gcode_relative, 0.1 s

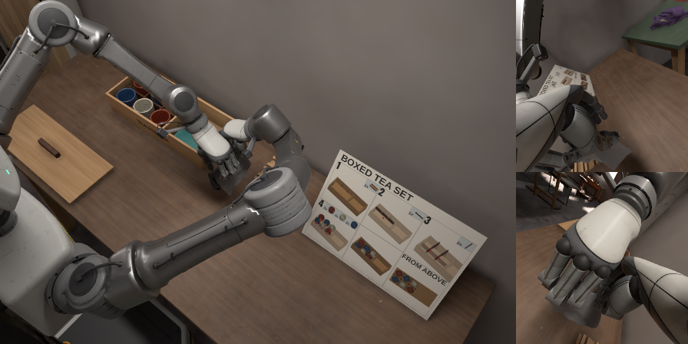R 614 -123 204, 0 2 -100, -1 100 2, 1, tips 18 45 132, 24 62 135, 7 62 135, -11 58 132. L 535 -123 206, 0 -2 -100, -1 100 -2, 32, tips 15 -27 134, 25 -75 135, 6 -75 135, -11 -76 132. Base. Camera 32 -694 1300, 43 36 -83, 62 -78 -2

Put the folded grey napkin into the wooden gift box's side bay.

T1 G91 G1 X0.0 Y0.0 Z0.0 A0.0 B0.0 C0.0 S0.0
T2 G91 G1 X-2.1 Y0.1 Z1.9 A0.1 B-1.2 C0.0 S40.8
T2 M100 (thumb) -0.6 3.5 0.0
T2 M100 (index) 0.0 -3.5 0.5
T2 M100 (middle) 0.0 -3.5 0.5
T2 M100 (ring) 0.0 -3.5 0.0
